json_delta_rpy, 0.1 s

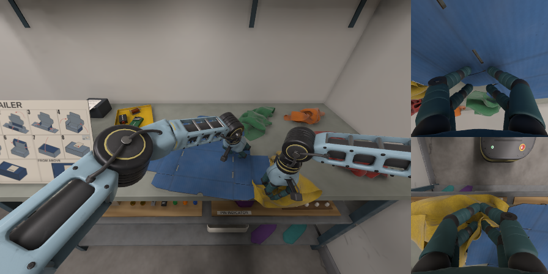R 415 -227 849, 1 0 -100, -2 100 0, 0, tips 19 -4 132, 19 6 133, -19 7 134, -19 -9 131. L 611 -136 847, 39 -28 -88, 58 82 0, 26, tips 18 21 131, 19 -21 131, -19 -20 132, -19 20 131. Base. Camera 136 0 1329, 76 0 -65, 0 -100 0

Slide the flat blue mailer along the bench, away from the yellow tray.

{"left": {"grip": 0.36}}
